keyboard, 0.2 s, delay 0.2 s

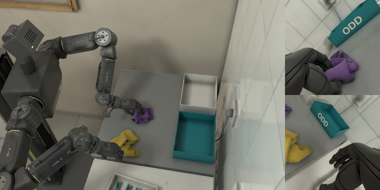R -190 1028 579, 0 100 0, 99 0 14, 44, tips 12 11 104, 18 67 105, 3 68 106, -10 68 102, -23 70 92. L -99 1141 879, 41 91 0, -91 41 1, 18, tips 13 -28 102, 17 -59 104, 3 -59 104, -11 -57 102, -23 -58 92. Base. Camera 1160, -5 75 66, 100 6 0

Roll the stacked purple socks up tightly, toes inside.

L> d2 l1 x18 thumb 1 -1 -1 index 0 2 0 middle 0 2 -1 ring 1 1 0 little 0 1 0
